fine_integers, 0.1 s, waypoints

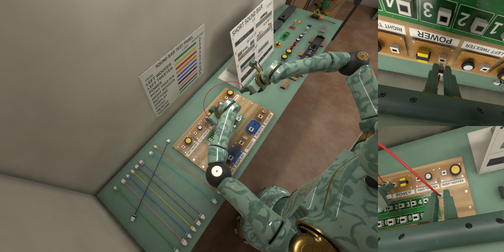R 647 -175 172, 51 8 -86, 16 -99 0, 11. L 691 24 67, 50 9 -86, -17 99 0, 11. Base. Camera 357 392 869, 40 -28 -87, -66 -75 -6
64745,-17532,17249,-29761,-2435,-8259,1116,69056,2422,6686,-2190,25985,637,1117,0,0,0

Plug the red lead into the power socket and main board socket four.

64747,-17527,17244,-29761,-2436,-8258,25,69006,2493,5281,-2185,25987,636,0,0,0,0
